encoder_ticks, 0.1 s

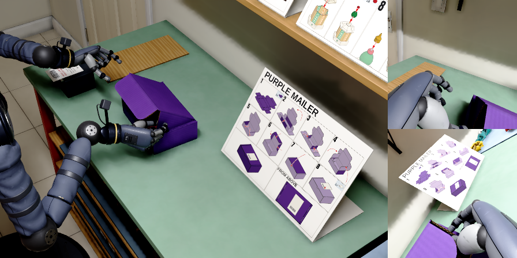R joints 4 15 -37 120 -44 -65 142, 543 -110 107, 86 45 -23, 43 -89 -11, 0, tips 15 43 123, 16 60 125, 7 44 68, -10 41 60, -21 40 54. L joints 25 51 -49 141 -8 -79 126, 490 160 154, 62 -51 -60, -71 -69 -15, 47, tips 15 -4 124, 15 -89 126, 7 -44 74, -10 -41 66, -22 -39 59. Torso joints 682. Base. Camera 96 -1261 1182, 33 67 -67, 90 -44 -1
2095,2220,1633,3416,1552,1304,3658,0,15,43,123,16,60,125,7,44,68,-10,41,60,-21,40,54,2327,2628,1488,3651,1951,1146,3478,47,15,-4,124,15,-89,126,7,-44,74,-10,-41,66,-22,-39,59,682,0,0,2048

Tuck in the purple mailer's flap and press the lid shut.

2096,2220,1633,3415,1553,1305,3659,0,15,45,123,15,58,124,6,44,67,-10,41,59,-21,40,54,2363,2650,1493,3650,2024,1166,3422,47,15,-5,124,15,-89,126,7,-44,74,-10,-41,65,-21,-39,59,682,0,0,2048
